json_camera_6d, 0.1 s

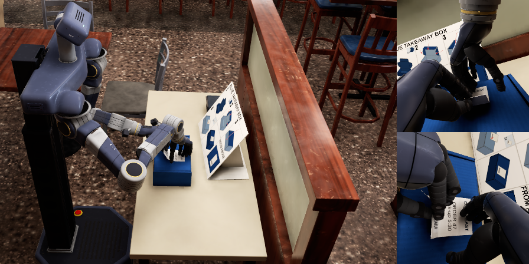R -96 108 1905, -17 88 45, 46 -33 82, 64, tips 15 7 125, 21 86 125, 4 86 125, -12 88 122, -28 90 109. L -149 72 1915, 51 80 31, -86 50 10, 0, tips 16 -40 125, 22 -51 126, 5 -55 126, -12 -49 121, -27 -49 109. Base. Camera 1362, 7 -79 -61
{"right": {"position": [-0.096, 0.108, 1.905], "rotation": [-0.872, -0.344, 0.348, 0.460, -0.334, 0.823], "gripper": 0.064, "thumb": [0.015, 0.007, 0.125], "index": [0.021, 0.086, 0.125], "middle": [0.004, 0.086, 0.125], "ring": [-0.012, 0.088, 0.122], "little": [-0.028, 0.090, 0.109]}, "left": {"position": [-0.149, 0.072, 1.915], "rotation": [0.072, 0.316, -0.946, -0.858, 0.504, 0.103], "gripper": 0.000, "thumb": [0.016, -0.040, 0.125], "index": [0.022, -0.051, 0.126], "middle": [0.005, -0.055, 0.126], "ring": [-0.012, -0.049, 0.121], "little": [-0.027, -0.049, 0.109]}, "base": [0.000, 0.000, 0.000]}

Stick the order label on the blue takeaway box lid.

{"right": {"position": [-0.097, 0.112, 1.906], "rotation": [-0.872, -0.344, 0.348, 0.457, -0.319, 0.830], "gripper": 0.067, "thumb": [0.015, 0.006, 0.125], "index": [0.021, 0.089, 0.126], "middle": [0.004, 0.088, 0.125], "ring": [-0.012, 0.088, 0.122], "little": [-0.028, 0.089, 0.109]}, "left": {"position": [-0.149, 0.072, 1.915], "rotation": [0.073, 0.316, -0.946, -0.858, 0.504, 0.102], "gripper": 0.004, "thumb": [0.016, -0.037, 0.125], "index": [0.021, -0.055, 0.126], "middle": [0.005, -0.059, 0.125], "ring": [-0.012, -0.053, 0.121], "little": [-0.028, -0.052, 0.109]}, "base": [0.000, 0.000, 0.000]}
